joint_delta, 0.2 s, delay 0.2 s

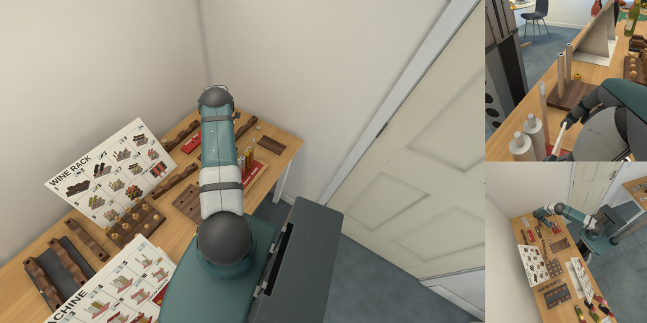R joints 59 73 62 92 -124, 255 -402 153, -61 5 -79, 19 98 -8, 25, tips 15 19 125, 15 74 126, 6 45 63. Torso joints 798. Base. Head -65 55. Camera -30 107 940, 24 -52 -82, -91 -42 0

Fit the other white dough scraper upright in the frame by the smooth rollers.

R512525462534480485t500506499i500493499m500500501 B500500500
